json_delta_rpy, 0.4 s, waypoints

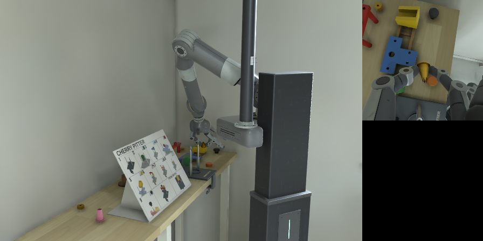R 537 22 123, 36 -33 -87, -64 -77 3, 19, tips 0 -20 175, 30 126 155, 0 23 180, -30 116 165. Base. Camera -1246 993 654, 89 -42 -19, -43 -90 0

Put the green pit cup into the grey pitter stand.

{"arm": {"position": {"x": 5.1, "y": 47.0, "z": 12.0}, "rotation": {"roll": -0.6, "pitch": -0.5, "yaw": 24.8}, "grip": 0.03, "thumb": {"thumb_x": 0.0, "thumb_y": 3.7, "thumb_z": -1.4}, "index": {"index_x": 0.0, "index_y": 0.1, "index_z": -0.1}, "middle": {"middle_x": 0.0, "middle_y": -4.3, "middle_z": -1.5}, "ring": {"ring_x": 0.0, "ring_y": 4.6, "ring_z": -4.0}}}
